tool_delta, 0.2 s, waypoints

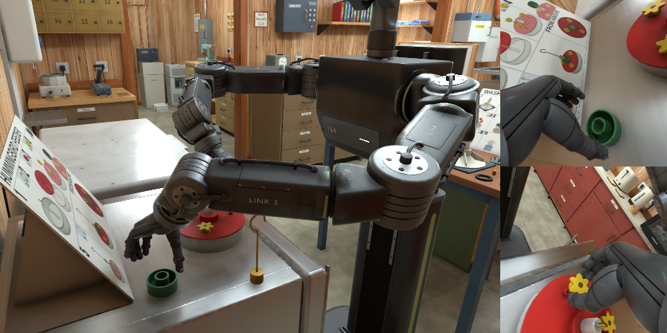R -41 357 759, 0 100 0, 85 0 -52, 27, tips 13 20 105, 18 59 105, 3 61 105, -11 55 102, -24 57 92. L -158 382 546, 0 100 0, 86 0 -52, 74, tips 12 4 104, 17 -83 106, 3 -83 106, -11 -83 102, -23 -83 88. Base. Camera 443, 0 35 94, 100 -1 0

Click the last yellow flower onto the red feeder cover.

R500499504500500501485t502514496i499491498m500496499r500500500l500501500 L500500500t500500500i500500500m500500500r500500500l500500500 B500500500
